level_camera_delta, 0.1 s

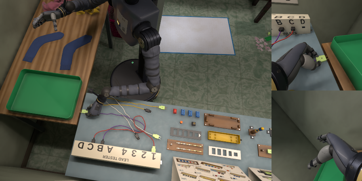R -507 951 811, -6 6 -100, -96 -28 4, 96, tips 15 -12 123, 21 106 124, 4 106 125, -13 107 122, -28 104 102. L -310 1368 426, -64 77 7, 10 0 99, 4, tips 15 -33 124, 16 -60 126, 6 -44 71, -10 -40 63, -21 -40 57. Base. Camera 1383, 2 92 40, 100 -2 0

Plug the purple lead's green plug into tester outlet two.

R500500500 L500500500500500500496t501487496i502513496m500500497r500500499l500499499 B500500500
